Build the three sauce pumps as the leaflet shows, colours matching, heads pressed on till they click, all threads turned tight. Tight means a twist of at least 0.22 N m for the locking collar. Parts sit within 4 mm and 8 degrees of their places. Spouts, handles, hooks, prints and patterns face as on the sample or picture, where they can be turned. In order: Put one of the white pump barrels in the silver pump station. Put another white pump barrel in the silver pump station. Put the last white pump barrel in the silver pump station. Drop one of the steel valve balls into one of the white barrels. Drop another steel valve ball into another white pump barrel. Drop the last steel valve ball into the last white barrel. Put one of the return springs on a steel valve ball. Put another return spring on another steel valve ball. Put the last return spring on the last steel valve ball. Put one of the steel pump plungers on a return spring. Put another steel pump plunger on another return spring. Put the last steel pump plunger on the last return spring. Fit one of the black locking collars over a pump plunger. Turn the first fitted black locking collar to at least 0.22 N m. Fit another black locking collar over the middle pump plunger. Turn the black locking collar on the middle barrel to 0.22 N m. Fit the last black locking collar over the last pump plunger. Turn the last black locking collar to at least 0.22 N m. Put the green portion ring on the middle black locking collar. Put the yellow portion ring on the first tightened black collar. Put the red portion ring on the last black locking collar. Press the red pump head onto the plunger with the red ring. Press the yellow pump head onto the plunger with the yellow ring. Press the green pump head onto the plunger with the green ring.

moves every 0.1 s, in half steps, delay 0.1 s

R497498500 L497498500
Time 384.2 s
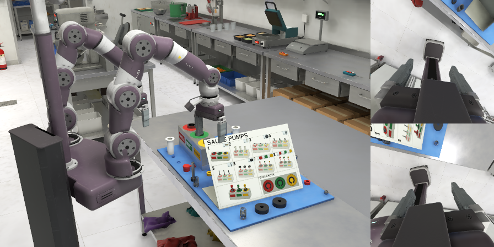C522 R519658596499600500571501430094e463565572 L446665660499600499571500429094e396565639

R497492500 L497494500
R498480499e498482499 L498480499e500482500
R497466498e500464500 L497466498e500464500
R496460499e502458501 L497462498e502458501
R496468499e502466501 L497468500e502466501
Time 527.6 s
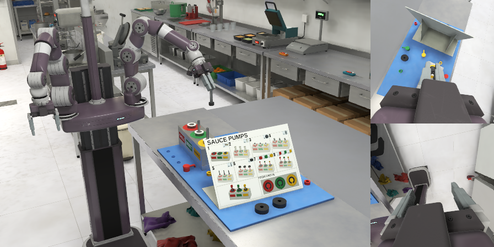C522 R345675672500600501408501461094e343582732 L528655739536577447417501444012e447583786

B429498500
B430498500
B432499500
B435499500
B439498499
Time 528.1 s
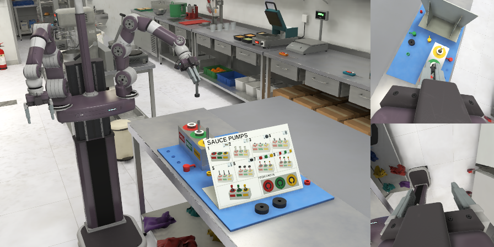C522 R329675708500600501408501461094e328582768 L512655775536577447417501444012e431583821

B442498499
B446498500
B450499500
B454499500
B459499500
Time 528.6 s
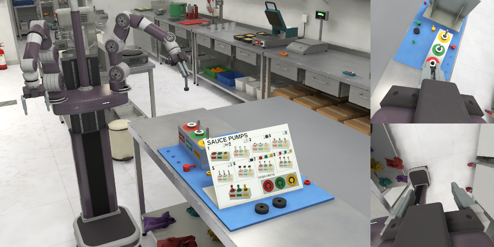C522 R315674736500600501408501461094e315582796 L499655803536577447417501444012e418583849

B464499500
B469499500
B475499500
B481499500
B487500500
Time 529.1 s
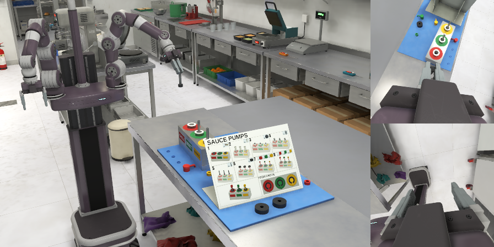C522 R308674754500600501408501461094e307582813 L492655820536577447417501444012e410583867

B492500500
hold
hold
hold
hold
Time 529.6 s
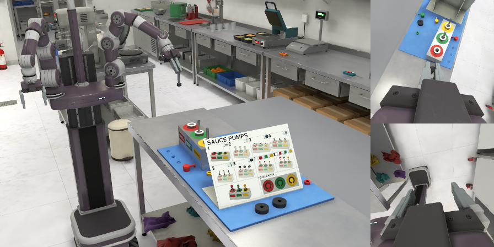C522 R306674757500600501408501461094e305582817 L490655824536577447417501444012e408583870

hold
hold
L503508492
L508522479
L514538461
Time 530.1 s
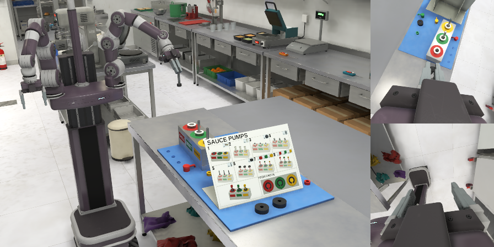C522 R306675757500600501408501461094e305582817 L491656823536577447417501444012e409583870

L520552448
L523560440
L523564436498500500500
L523564434
L523564434
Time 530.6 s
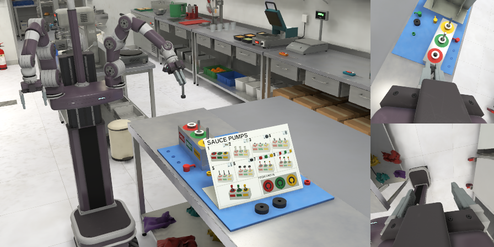C522 R307675757500600501408501461094e305582817 L496671808535577447417500445012e422589862

L523564436
L523564436
L523558440
L520552446
L512538461
